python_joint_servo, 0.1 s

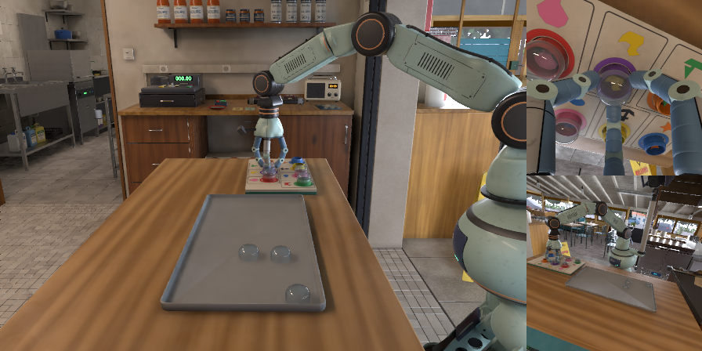R joints 14 50 61 2 62 62, 617 -154 46, 0 0 -100, 24 -97 0, 36, tips 0 -26 146, 22 14 146, -23 12 146. Torso joints 287. Base. Camera 177 991 389, 36 -89 -30, -93 -37 -1
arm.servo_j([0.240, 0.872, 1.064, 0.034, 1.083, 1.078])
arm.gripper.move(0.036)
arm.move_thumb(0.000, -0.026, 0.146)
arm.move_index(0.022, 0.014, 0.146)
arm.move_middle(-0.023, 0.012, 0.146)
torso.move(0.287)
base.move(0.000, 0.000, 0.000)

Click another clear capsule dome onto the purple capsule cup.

arm.servo_j([0.240, 0.874, 1.065, 0.034, 1.080, 1.078])
arm.gripper.move(0.021)
arm.move_thumb(0.000, -0.018, 0.144)
arm.move_index(0.014, 0.008, 0.143)
arm.move_middle(-0.013, 0.007, 0.143)
